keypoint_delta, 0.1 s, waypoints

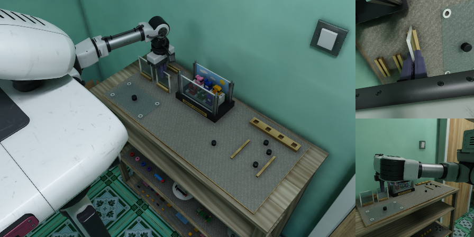R -95 855 1003, -1 100 0, -70 -1 -71, 3. Base. Camera 946, -3 75 66, 100 4 0

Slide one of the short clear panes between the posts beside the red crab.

R507455498495501498505501502 B500500500
